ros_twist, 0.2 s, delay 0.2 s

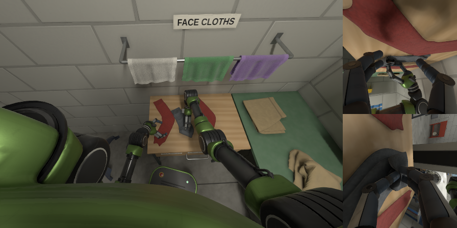R 464 -7 837, -82 -13 -56, -55 -9 83, 0, tips 0 -9 144, 12 6 147, -12 7 148. L 401 155 871, 42 -50 -76, 84 53 12, 71, tips 0 45 146, 12 -44 147, -12 -43 146. Base. Head 14 60. Camera 98 17 1637, 48 12 -87, 24 -97 0

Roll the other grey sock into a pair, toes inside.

right_twist: {linear: {x: 0.000, y: 0.000, z: 0.000}, angular: {x: 0.00, y: 0.00, z: 0.00}}
right_gripper: {position: 0.000}
right_thumb: {thumb_x: 0.000, thumb_y: 0.000, thumb_z: 0.000}
right_index: {index_x: 0.000, index_y: 0.000, index_z: 0.000}
right_middle: {middle_x: 0.000, middle_y: 0.000, middle_z: 0.000}
left_twist: {linear: {x: -0.042, y: -0.064, z: -0.008}, angular: {x: 0.43, y: -0.21, z: -0.04}}
left_gripper: {position: 0.036}
left_thumb: {thumb_x: 0.000, thumb_y: -0.037, thumb_z: 0.000}
left_index: {index_x: 0.000, index_y: 0.033, index_z: 0.000}
left_middle: {middle_x: 0.000, middle_y: 0.036, middle_z: 0.000}
cmd_vel: {linear: {x: 0.000, y: 0.000}, angular: {z: 0.00}}
head: {pan: 0.00, tilt: 0.00}
